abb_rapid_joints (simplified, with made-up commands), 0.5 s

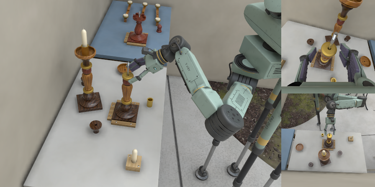R joints -54 99 66 137 111 82 -81, 687 -138 262, 72 -22 -66, -16 -98 15, 70. Torso joints 603. Camera 893 771 978, -20 -72 -66, -98 21 7
MoveAbsJ [-53.8,98.9,65.6,136.7,111.1,81.8,-81.2], v10, fine, tool0;
g_MoveTo 70.3;
Set_torso [602.6];

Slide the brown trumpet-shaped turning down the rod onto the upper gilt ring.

MoveAbsJ [-66.7,93.0,63.0,137.7,103.3,80.5,-65.0], v200, fine, tool0;
g_MoveTo 76.4;
